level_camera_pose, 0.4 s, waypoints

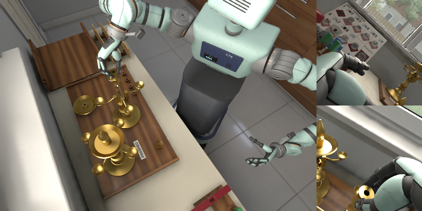R -137 490 398, 15 95 -29, -88 0 -47, 12, tips 12 26 105, 18 51 106, 3 51 105. L 395 740 216, -92 -9 37, 37 9 93, 81, tips 13 10 103, 18 -89 104, 3 -89 105. Camera 829, 2 87 49, 100 -2 0
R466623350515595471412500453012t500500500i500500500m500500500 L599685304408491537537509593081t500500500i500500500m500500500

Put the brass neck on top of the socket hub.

R466625349515595471412500453000t503516495i499488496m500497499
